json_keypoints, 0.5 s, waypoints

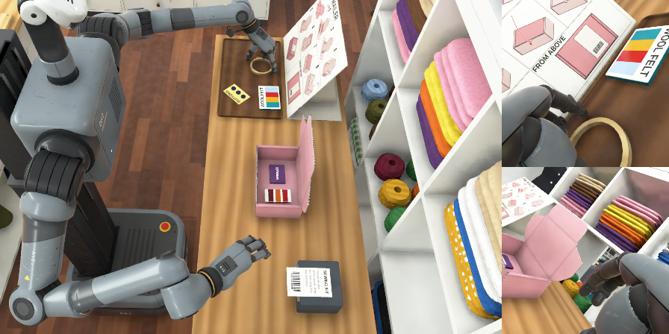R 474 -303 985, 38 33 -86, 65 56 51, 59, tips 17 9 124, 27 85 125, 6 85 124, -16 85 121. L 529 528 843, 0 0 -100, -91 41 -1, 70, tips 16 12 122, 29 -104 124, 6 -44 75, -13 -40 66. Base. Camera 439 -703 1991, 4 55 -83, 100 1 5
{"right": {"points": [428.4, -343.2, 1088.4, 448.3, -325.6, 964.8, 500.1, -280.9, 1005.1], "thumb": [16.8, 8.7, 123.5], "index": [27.0, 84.7, 124.5], "middle": [5.6, 84.5, 124.3], "ring": [-16.0, 85.0, 121.1]}, "left": {"points": [528.0, 528.6, 962.8, 487.7, 547.0, 842.6, 569.4, 509.7, 843.1], "thumb": [16.3, 12.3, 122.0], "index": [28.9, -104.1, 123.8], "middle": [5.6, -44.0, 74.7], "ring": [-13.1, -40.4, 66.2]}, "base": [0.0, 0.0, 0.000]}

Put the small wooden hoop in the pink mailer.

{"right": {"points": [428.4, -343.3, 1088.3, 448.2, -325.8, 964.6, 500.3, -280.7, 1005.2], "thumb": [16.9, 8.3, 123.5], "index": [26.9, 84.9, 124.5], "middle": [5.6, 84.7, 124.3], "ring": [-15.9, 84.4, 121.1]}, "left": {"points": [528.1, 528.6, 958.1, 492.2, 545.0, 837.9, 565.5, 511.6, 838.4], "thumb": [16.3, 6.5, 123.9], "index": [27.9, -95.1, 124.8], "middle": [5.6, -43.6, 74.2], "ring": [-13.4, -40.9, 65.9]}}
